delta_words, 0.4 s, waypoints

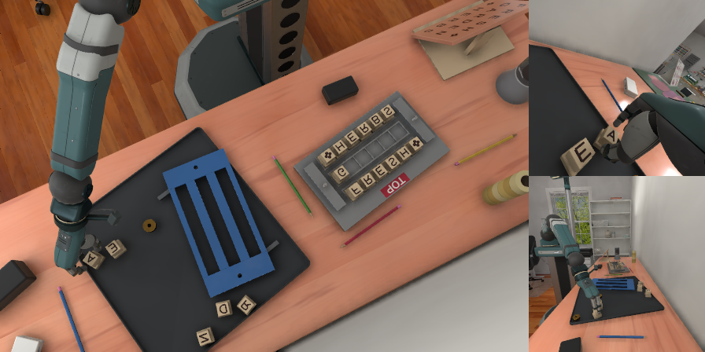R -399 1051 73, 9 99 -10, -52 -4 -85, 22, tips 15 20 124, 15 72 126, 6 43 74. Base. Camera 1849, 0 97 24, 100 0 0

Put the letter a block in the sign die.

R down 8 tipaway 0 close 10t500506500i500489499m500501500 B500500500
